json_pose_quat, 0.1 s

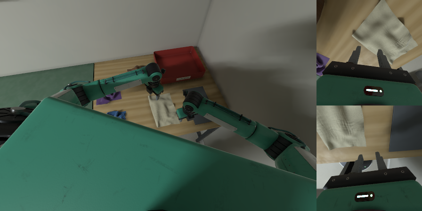R 425 -41 90, 1 0 -100, 58 -81 0, 37. L 514 178 106, -1 1 -100, -46 -89 -1, 50. Base. Head 18 62. Camera 116 21 778, 44 14 -88, 31 -95 0
{"right": {"position": [0.425, -0.041, 0.090], "rotation": [0.002, 0.952, 0.306, 0.003], "gripper": 0.037}, "left": {"position": [0.514, 0.178, 0.106], "rotation": [0.005, -0.971, 0.238, 0.007], "gripper": 0.050}, "base": [0.000, 0.000, 0.000], "head": [0.315, 1.083]}

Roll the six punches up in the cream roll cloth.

{"right": {"position": [0.427, -0.054, 0.089], "rotation": [0.002, 0.963, 0.268, 0.002], "gripper": 0.034}, "left": {"position": [0.522, 0.149, 0.097], "rotation": [0.001, -0.954, 0.301, 0.004]}, "head": [0.313, 1.083]}
